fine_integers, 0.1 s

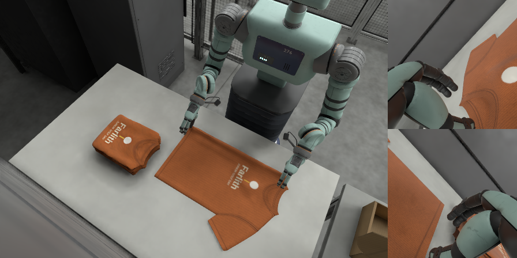R 442 -195 74, 38 0 -93, 93 0 38, 45, tips 13 10 105, 17 68 105, 3 68 106. L 444 236 74, 37 0 -93, -93 0 -37, 44, tips 13 -11 104, 18 -67 105, 3 -68 105. Base. Camera 947 128 1028, -46 -27 -85, -52 85 2
44166,-19512,7432,20123,20091,3916,4518,1269,1013,10490,1728,6801,10536,335,6781,10553,44370,23597,7376,-20138,20152,-3926,4414,1266,-1102,10442,1784,-6746,10509,308,-6806,10508,0,0,0

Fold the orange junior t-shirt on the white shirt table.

46509,-19540,7585,20539,20493,3362,4514,1259,967,10498,1723,6797,10538,320,6832,10531,46642,23556,7405,-20538,20533,-3320,4376,1252,-1089,10447,1783,-6807,10517,304,-6802,10512,0,0,-5
